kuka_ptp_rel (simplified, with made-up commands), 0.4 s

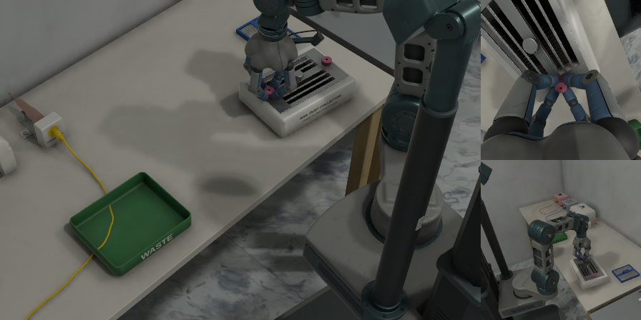R joints 41 -73 -1 113 0 68 -74, 449 59 81, 0 0 -100, -28 96 0, 18, tips 0 -18 157, 19 0 157, 0 18 157, -18 0 157. Torso joints 419. Camera -535 851 1290, 53 -39 -75, -58 -81 1

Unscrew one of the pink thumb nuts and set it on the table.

PTP_REL {A1 1.18, A2 -1.46, A3 0.89, A4 -0.97, A5 0.04, A6 0.24, A7 -47.12}
GRIP(2.8)
